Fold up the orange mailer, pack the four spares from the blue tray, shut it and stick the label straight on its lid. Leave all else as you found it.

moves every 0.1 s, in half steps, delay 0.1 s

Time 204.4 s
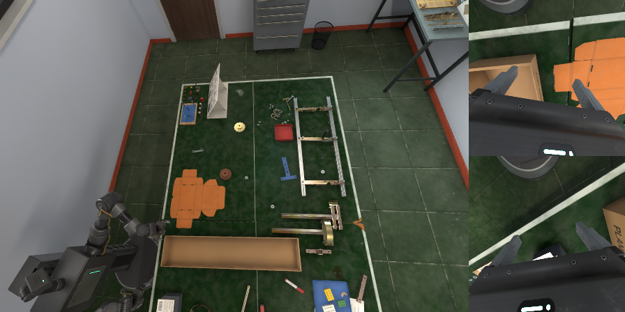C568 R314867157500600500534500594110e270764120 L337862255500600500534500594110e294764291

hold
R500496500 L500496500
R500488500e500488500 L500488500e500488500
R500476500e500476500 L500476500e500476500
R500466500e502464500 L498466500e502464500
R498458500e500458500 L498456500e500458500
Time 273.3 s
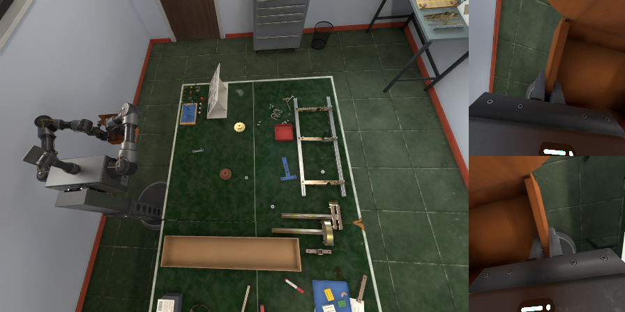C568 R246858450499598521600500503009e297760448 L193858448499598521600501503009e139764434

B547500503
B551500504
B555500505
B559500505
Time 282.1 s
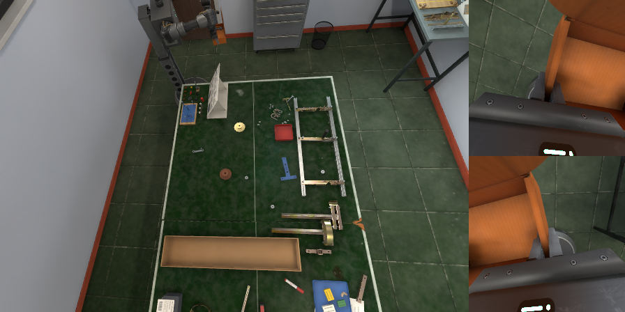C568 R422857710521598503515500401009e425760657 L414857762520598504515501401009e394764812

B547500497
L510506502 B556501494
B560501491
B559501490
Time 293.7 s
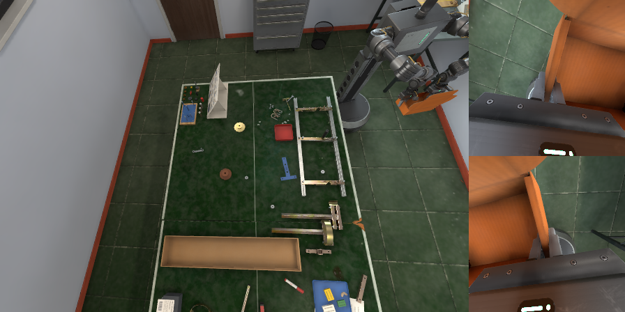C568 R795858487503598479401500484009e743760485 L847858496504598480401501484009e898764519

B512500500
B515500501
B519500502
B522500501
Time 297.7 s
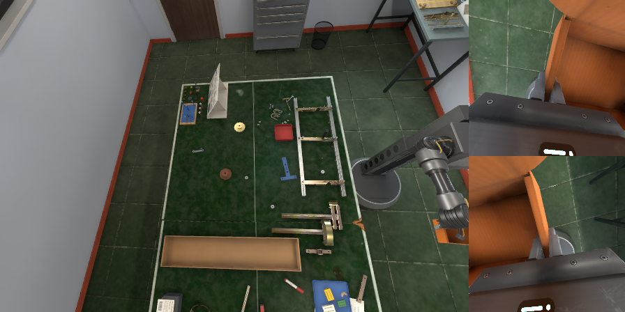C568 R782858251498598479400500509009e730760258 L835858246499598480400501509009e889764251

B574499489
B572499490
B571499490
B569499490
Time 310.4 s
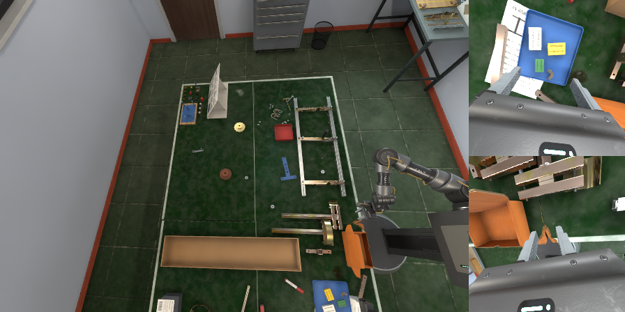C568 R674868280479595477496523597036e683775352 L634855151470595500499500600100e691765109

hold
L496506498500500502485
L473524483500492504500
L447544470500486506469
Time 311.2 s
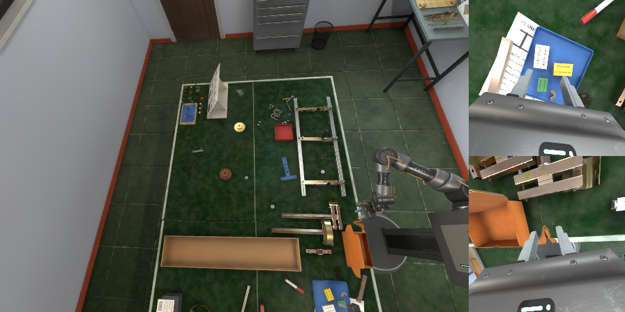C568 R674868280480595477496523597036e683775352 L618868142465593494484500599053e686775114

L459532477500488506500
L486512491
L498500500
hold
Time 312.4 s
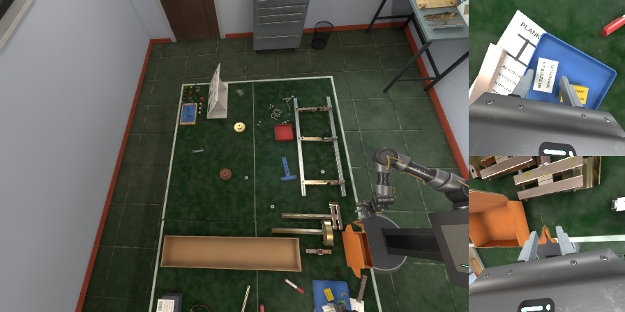C568 R674868280480595477496523597036e683775352 L611890138463593492479500598053e683789121

L502528500500500500497
L502518498
L500508498500500500497
hold
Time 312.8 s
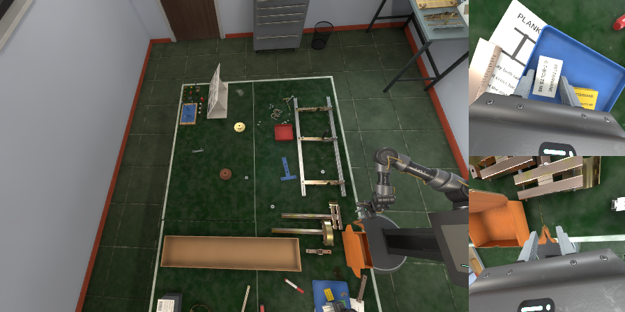C568 R674868280479595477496523597036e683775352 L611893138464593492479500598047e683792123

L500500500
L500500500500500500497
L500500500500500500497
L500498500500500500497
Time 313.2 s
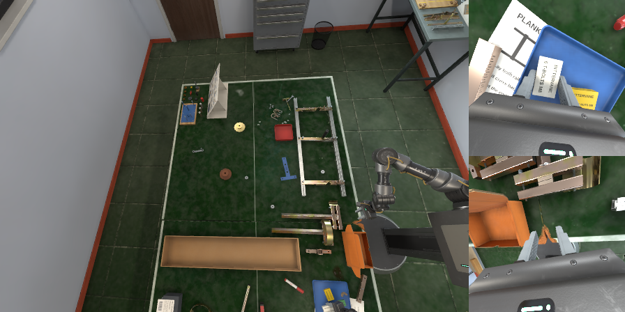C568 R674868280479595477496523597036e683775352 L611893138464593492479500598044e683792123

hold
L500498500500500500497
hold
L500498500500500502497
L500488500500500502497
L502472500500500500497
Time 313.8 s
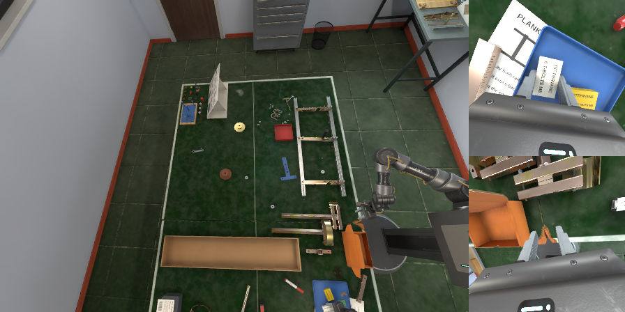C568 R674868280480595477496523597036e683775352 L611892138463593492479500598042e683792122

L500448500500500500497
L502434502500500500497
L502450502500500500497
L502478500500500500497
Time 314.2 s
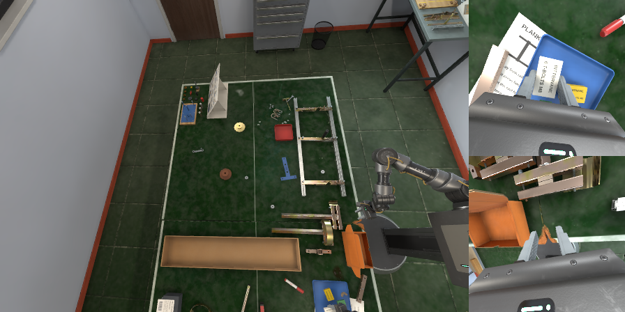C568 R674868280479595477496523597036e683775352 L611882138463593492479500598042e684785119

L500498500500500500497
L498500500500500500497
L502492502500500500497e496488502
L516452509500502500497
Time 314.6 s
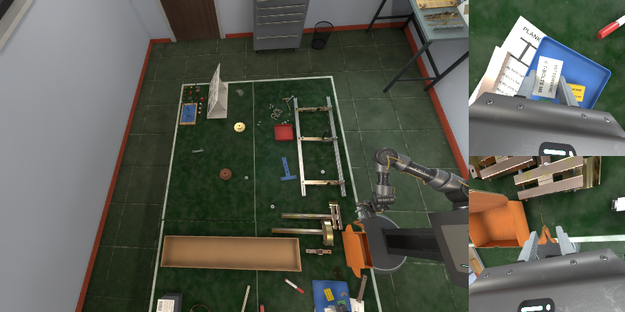C568 R674868279480595477496523597036e683775352 L611882138463593492479500598042e683784119

L535414521500504500497
L569426540500506500497
L602468556500510500497
L618496566500512500497
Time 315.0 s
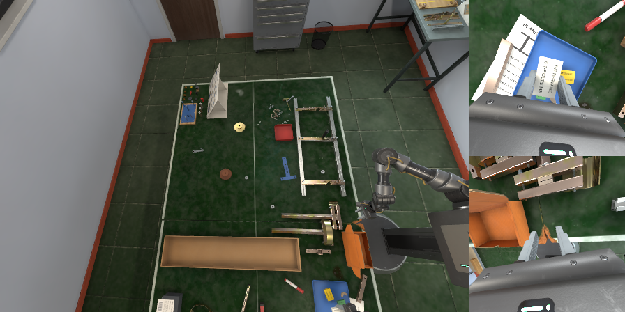C568 R674868280479595477496523597036e683775352 L628869147463593494485500599042e688775112

L619500568500512500497e511494482
L621500568500512498500e502494496
L621500570500512498500e490496510
L619500574500512498500e477500529
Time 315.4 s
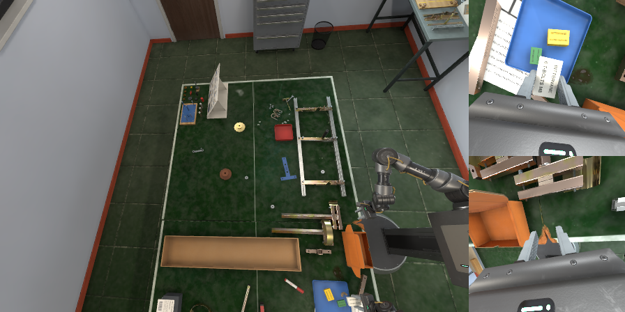C568 R674868280480595477496523597036e683775352 L649870160462593497492500600042e689774110

L609500582500512500500e460504557
L588502601500512500500e438502600
L558504618500508498500
L531502633500506498500
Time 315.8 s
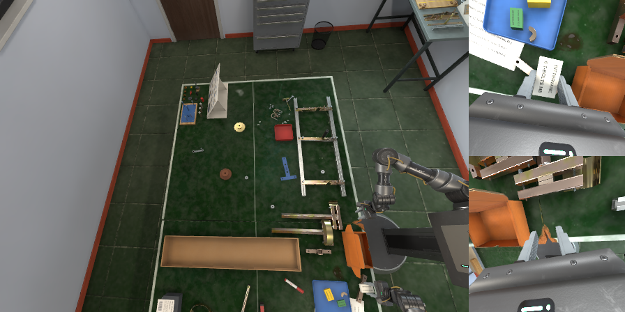C568 R674868279479595477496523597036e683775352 L667870183463593500500500600042e678775129

L515504640e440490678
L507506636500504500500e458482676
L504516624e479496651
L505544582
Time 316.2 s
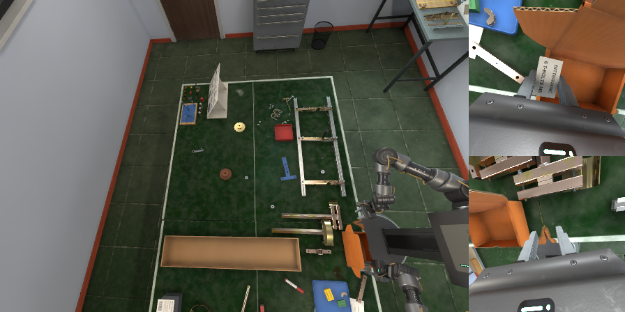C568 R674868280480595477496523597036e683775352 L668872207463593500502500600042e669773163

L503572538500502500500
L500586506e506590494
L500580496
L500562496
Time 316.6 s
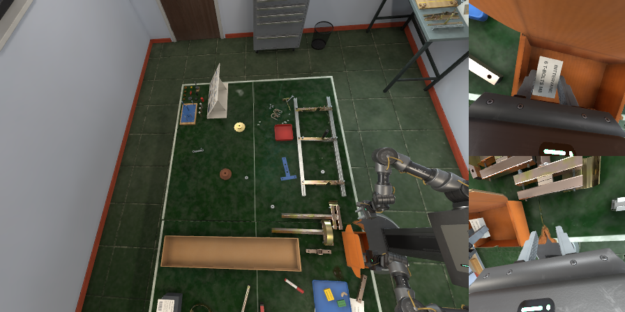C568 R674868279480595477496523597036e683775352 L669889212463593501503500600042e670789167

L500544498500500502510
L502522500500500502509
hold
hold
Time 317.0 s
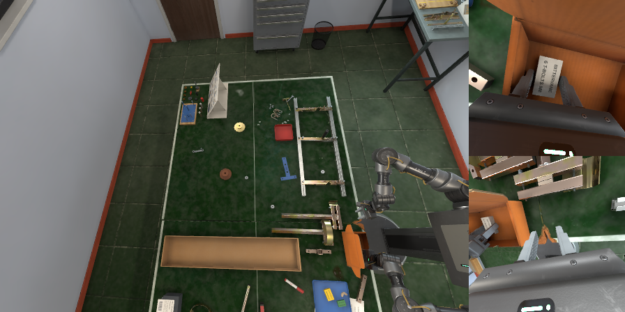C568 R674868280479595477496523597036e683775352 L669894212462593501503501600051e670794167

L500494498
L500462500
L500424498
L500396490500502498500e490410490
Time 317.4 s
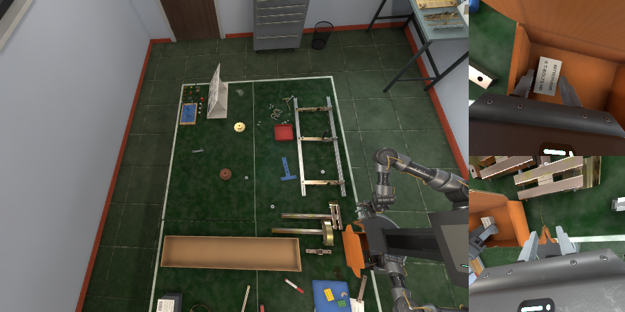C568 R674868280480595477496523597036e683775352 L669886212462592501503500600051e669789167

L499390470500504498500e491398466
L497424428500512500500
L494470386500522500500
L479498367500532500500
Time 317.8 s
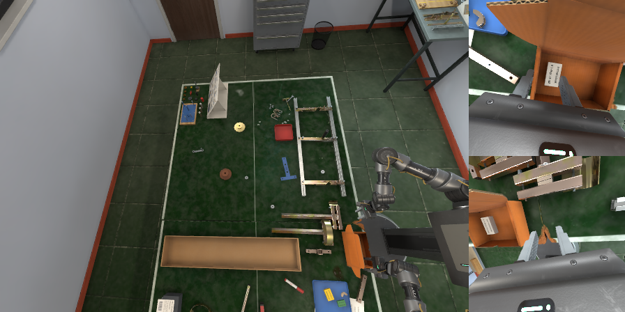C568 R674868280479595476496523597036e683775352 L668870199463593504512501599051e671775149

L463502371500538500500
L438502400500546500500e592510325
L417500431500554500500e578506377
L396500446500562500500e555498424
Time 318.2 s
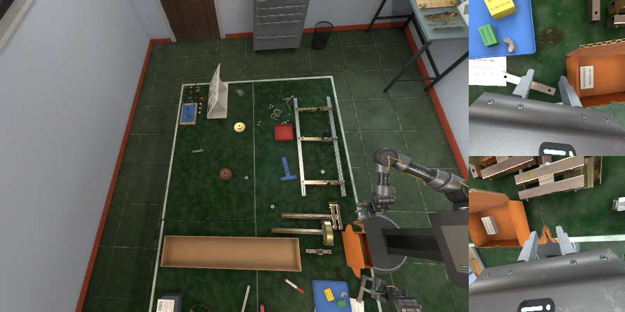C568 R674868279479595477496523597036e683776352 L657871177466593515542500591051e687777113

L384502450500568500500e529496463
Re500500500 L376502448500570502500e502494498
L378506446500572502503e477498527
L386502450500568502500e462496551
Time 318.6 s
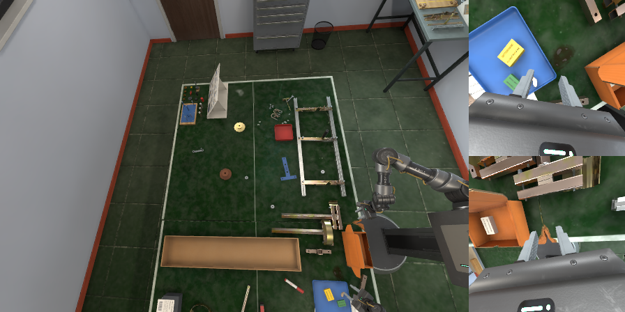C568 R674868279479595477496523597036e683776352 L629872165479593531583500555054e689776111

L396502456500562500500e449500576
L413502461500552500500
L443498476500532502500
L480498491500512502500
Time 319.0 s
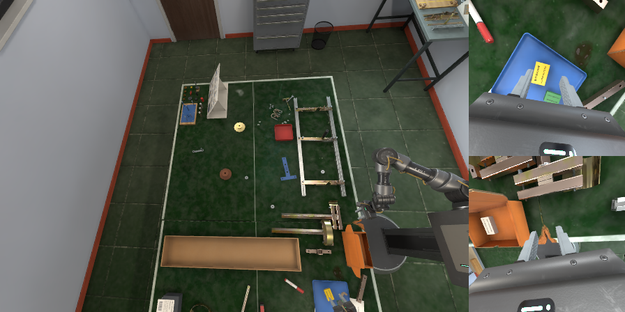C568 R674868280480595477496523597036e683776352 L614872159490593536596500528054e679777125

hold
hold
hold
L498500500
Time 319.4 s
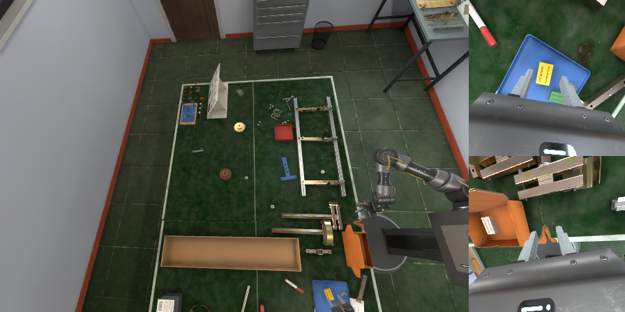C568 R674868279479595477496523597036e683776352 L614872158489593536596500528054e679777126

L498518500
L502548498
L504570496
L502576496
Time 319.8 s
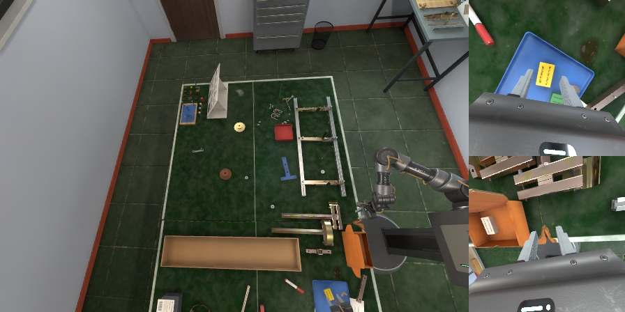C568 R674868280479595477496523597036e683776352 L615882158490593536596500528054e678783128

L500566498
L500552500
L500534500498500500497
L502522500
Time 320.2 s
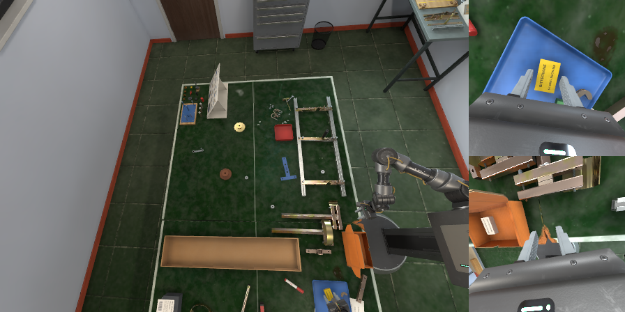C568 R674868280479595477496523597036e683776352 L615892158490593536596500528054e678792132

L500512500
L500506500500498500497
L500502500500498500497
L500500500500500500497
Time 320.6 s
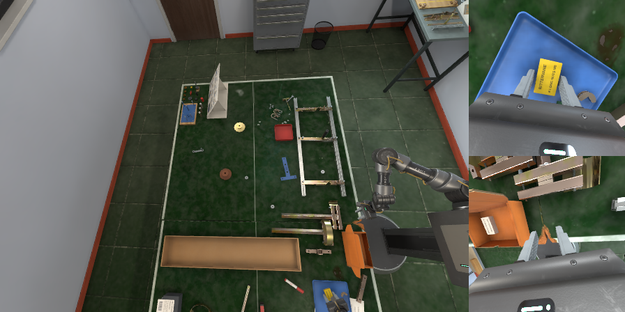C568 R674868280479595477496523597036e683776352 L614893158490593535596500528048e678794133

L502500500500500500497
L500500500500500500497
L500498498500500500497
L500498500500500500497
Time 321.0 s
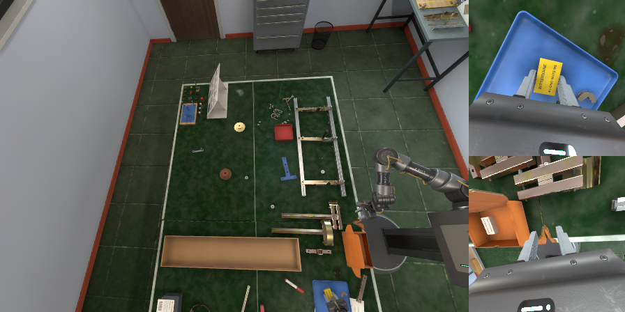C568 R674868280479595477496523597036e683776352 L615893158490593535596500528042e678794133

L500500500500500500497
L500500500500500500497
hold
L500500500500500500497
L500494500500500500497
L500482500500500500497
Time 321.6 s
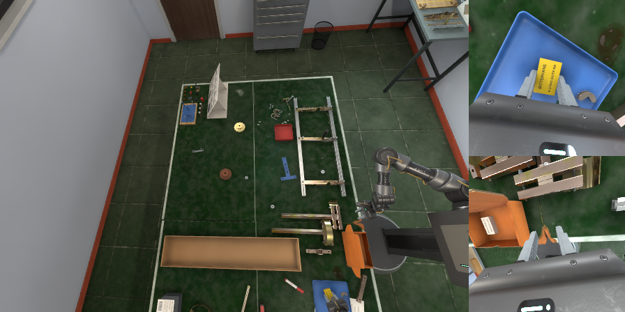C568 R674868280480595477496523597036e683776352 L614893158490593535596500528040e678793133

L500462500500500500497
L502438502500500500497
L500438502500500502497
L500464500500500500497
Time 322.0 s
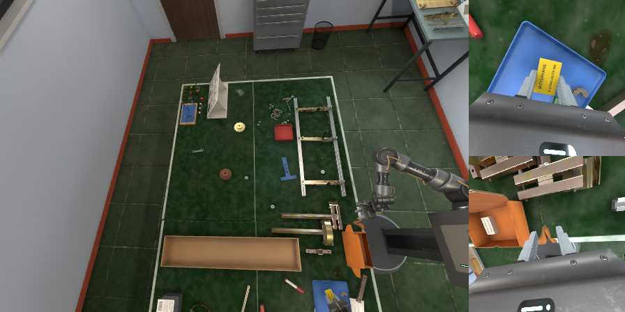C568 R674868280479595477496523597036e683776352 L615882158489593535596501528040e678785128

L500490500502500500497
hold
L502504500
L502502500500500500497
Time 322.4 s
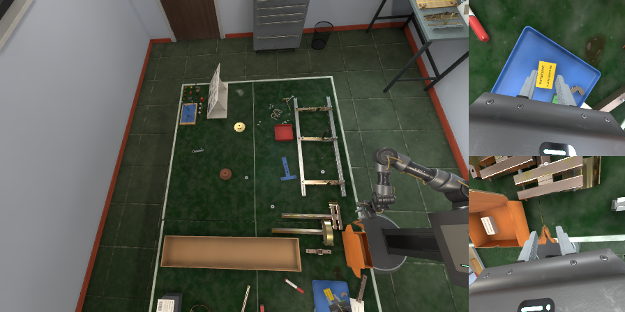C568 R674868280480595477496523597036e683776352 L615882158489593536596500528034e679784128

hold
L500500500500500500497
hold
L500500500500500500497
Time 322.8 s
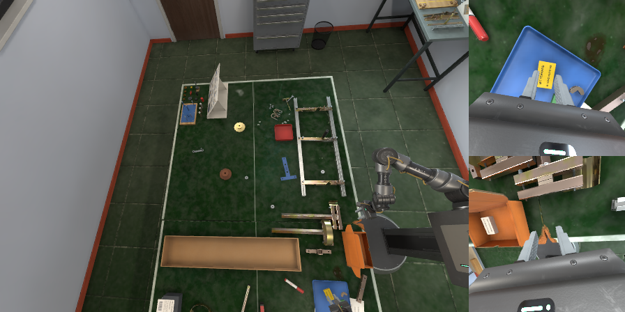C568 R674868280479595477496523597036e683776352 L615882158489593536596500528031e679785128

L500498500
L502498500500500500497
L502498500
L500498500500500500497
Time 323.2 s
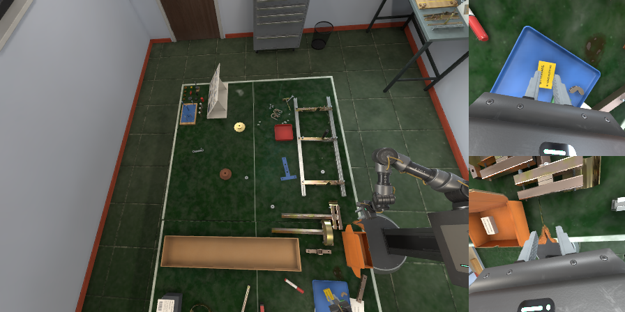C568 R674868280479595477496523597036e683776352 L615882158489593536596500528022e679784127

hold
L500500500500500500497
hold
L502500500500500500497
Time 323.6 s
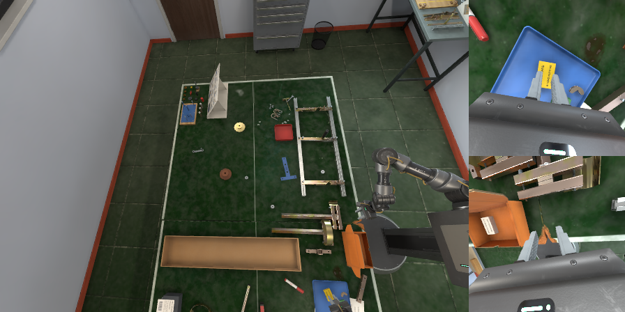C568 R674868280479595477496523597036e683776352 L615882158489593536596500528019e679784128

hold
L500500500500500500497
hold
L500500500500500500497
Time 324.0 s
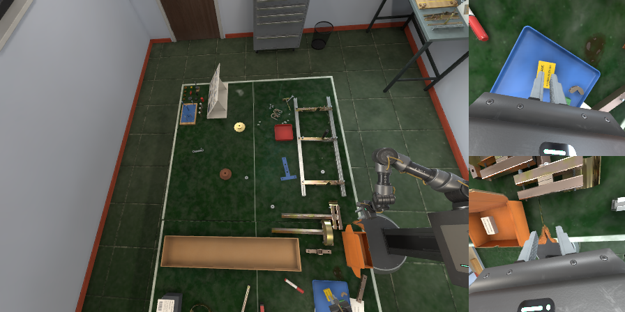C568 R674868280479595477496523597036e683776352 L615882158489593536596500528009e679784128

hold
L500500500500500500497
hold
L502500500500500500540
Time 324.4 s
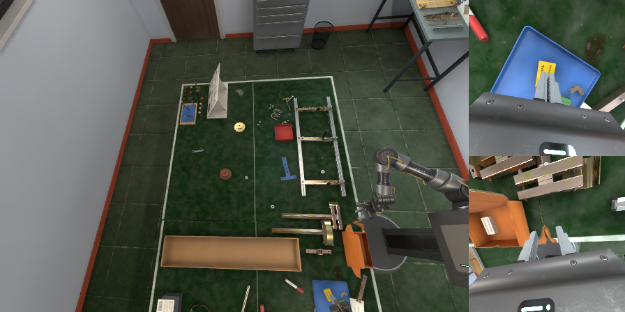C568 R674868280479595477496523597036e683776352 L615882158489593536596500528003e679784128

L502500500500500500540
L500500500500500500540
L500498500500500500540
L500500500500500500532
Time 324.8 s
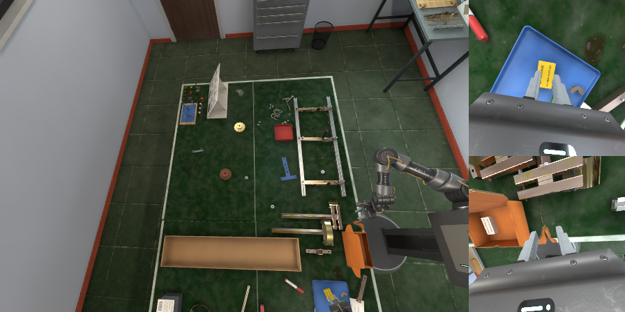C568 R674868280479595477496523597036e683776352 L615882158489593536596500528045e679784127

hold
hold
hold
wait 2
L500524500500496500497
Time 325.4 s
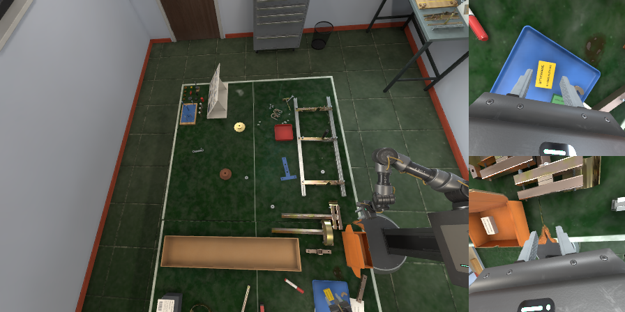C568 R674868280479595477496523597036e683776352 L615882158489593536596500529056e679785128

L498546500500490500500
L500552500
L498538500500498500496
L500526500
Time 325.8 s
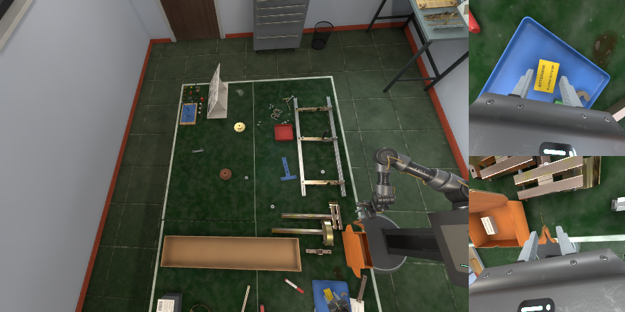C568 R674868279480595477496523597036e683776352 L614892158488593536595500532049e678792130

L500516500500500500496
hold
hold
hold
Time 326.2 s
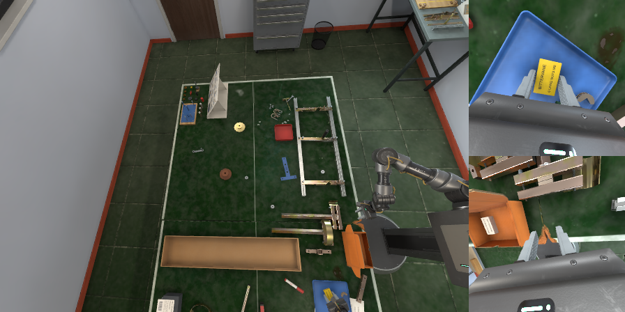C568 R674868280479595477496523597036e683776352 L615893158488593536595500532045e678793131

L500500500500500500496
hold
L500500500500500500496
hold
L500500500500500500496
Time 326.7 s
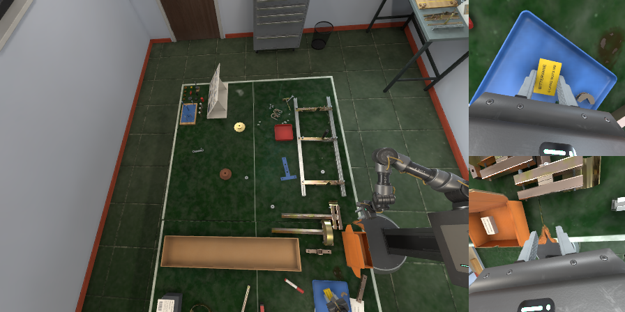C568 R674868280479595477496523597036e683776352 L614893158488593536595500532040e678794131

hold
L500494500
L500482500
L500460500
L502438500
L500440500
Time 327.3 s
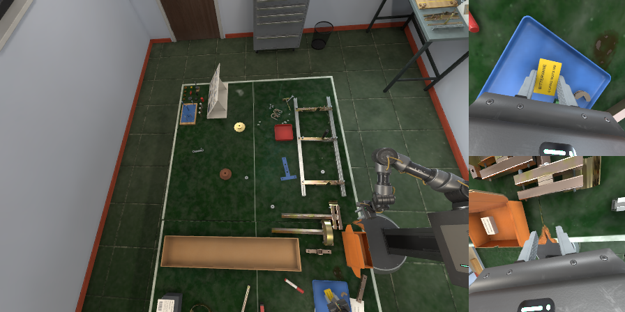C568 R674868280480595477496523597036e683776352 L614884158488593536595500532040e679788128

L500466500
L502492500500500500500
hold
L500498500
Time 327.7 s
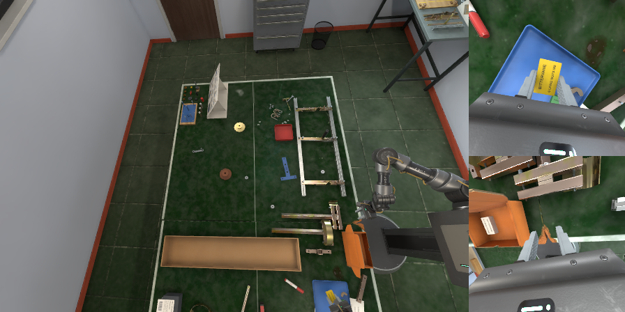C568 R674868280480595477496523597036e683776352 L615882157488593535595500532040e679785127

hold
hold
hold
hold
hold
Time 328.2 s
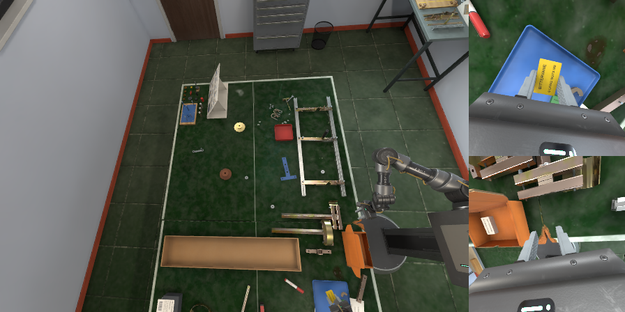C568 R674868280480595477496523597036e683776352 L615882158488593535595500532040e679785127

L514452501500492500500
L536414501500482500500
L572422499500464500500e564456398
L608466498500448500500
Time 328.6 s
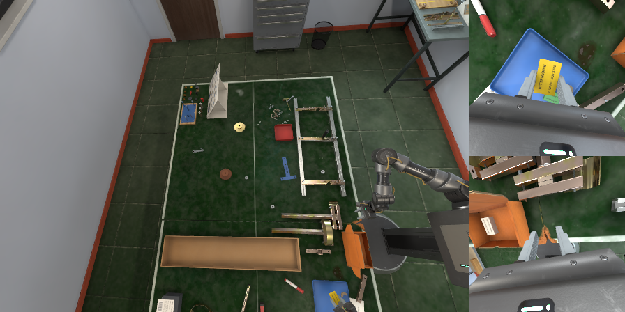C568 R674868280480595476496523597036e683776352 L622870158483593533589500545040e686776115

L624492496500438500500
L626496495502434500500
L626500499502436500500
L628500501502436498500e547504462
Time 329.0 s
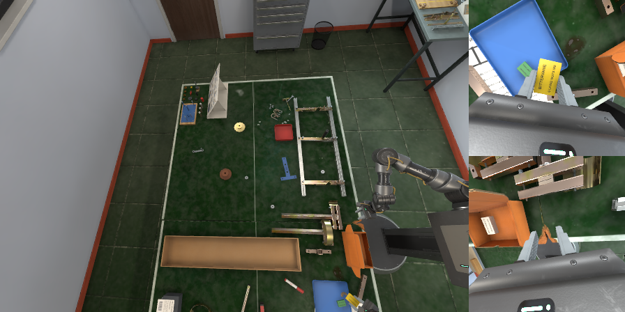C568 R674868279480595477496523597036e683776352 L647869157469593522560501580040e702778097

L627500513502436498500e516498487
L615500530500438498500
L581502569500454498500
L542502607500470498500
